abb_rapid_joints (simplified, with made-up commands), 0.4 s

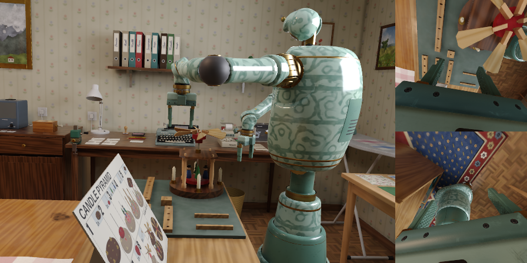R joints 75 36 -114 101 -132 71 -126, 370 -173 85, 0 1 -100, 0 -100 -1, 110. L joints 69 81 -68 118 123 -110 24, 344 398 313, 1 -2 -100, -74 -67 0, 70. Torso joints 453. Base. Camera -486 1351 483, 61 -78 -15, -78 -62 5
T_ROB_R: MoveAbsJ [75.1,35.9,-113.6,100.6,-132.1,71.0,-125.9], v10, fine, tool0;
T_ROB_R: g_MoveTo 110.0;
T_ROB_L: MoveAbsJ [69.3,81.5,-67.6,118.0,123.1,-110.2,23.6], v10, fine, tool0;
T_ROB_L: g_MoveTo 69.6;
Set_torso [453.2];
Set_base [0.0,0.0,0.0];

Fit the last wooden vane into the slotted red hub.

T_ROB_R: MoveAbsJ [75.1,35.9,-113.6,100.6,-132.0,71.1,-125.9], v10, fine, tool0;
T_ROB_L: MoveAbsJ [67.0,87.7,-67.1,113.9,122.3,-106.3,11.9], v150, fine, tool0;
